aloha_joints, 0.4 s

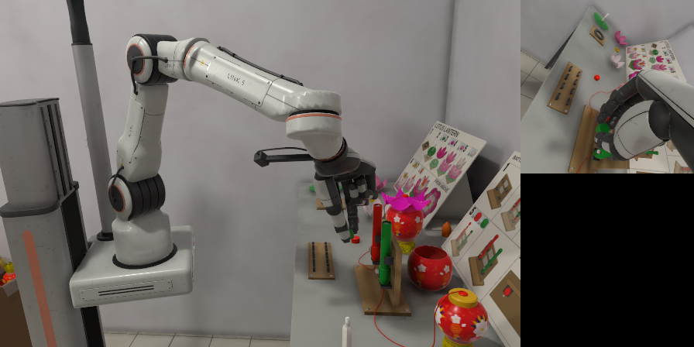R joints 48 17 93 -110 -93 81, 519 -294 959, 21 -6 -98, 47 88 4, 13, tips 21 49 176, 34 82 178, 9 84 177, -14 59 80, -31 59 73. Torso joints 404. Camera 247 -995 1285, 14 96 -26, 99 -15 -5
[0.844, 0.303, 1.626, -1.921, -1.622, 1.421, 0.10, 0.021, 0.049, 0.176, 0.034, 0.082, 0.178, 0.009, 0.084, 0.177, -0.014, 0.059, 0.080, -0.031, 0.059, 0.073, 0.404]

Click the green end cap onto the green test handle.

[0.906, 0.335, 1.486, -1.697, -1.620, 1.555, 0.00, 0.024, 0.073, 0.168, 0.031, 0.070, 0.174, 0.008, 0.074, 0.172, -0.014, 0.061, 0.079, -0.031, 0.059, 0.072, 0.404]
